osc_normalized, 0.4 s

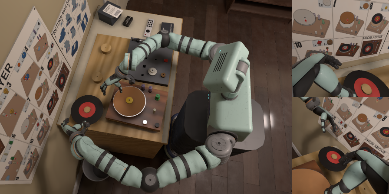R 615 10 152, -6 30 -95, 96 29 3, 70, tips 12 -2 104, 20 81 105, 5 80 105. L 751 191 154, 2 -71 -71, -100 -6 3, 70, tips 13 2 105, 18 -81 105, 4 -81 105. Base. Camera 421 405 1095, 2 -39 -92, -99 -16 4

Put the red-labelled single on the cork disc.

[0.390, -0.037, -0.003, 0.332, 0.101, -0.259, -0.74, 0.000, 0.000, 0.000, 0.000, 0.000, 0.000, 0.000, 0.000, 0.000, -0.005, -0.002, -0.007, 0.000, 0.000, 0.000, -0.73, 0.000, 0.000, 0.000, 0.000, 0.000, 0.000, 0.000, 0.000, 0.000, 0.000, 0.000, 0.000]
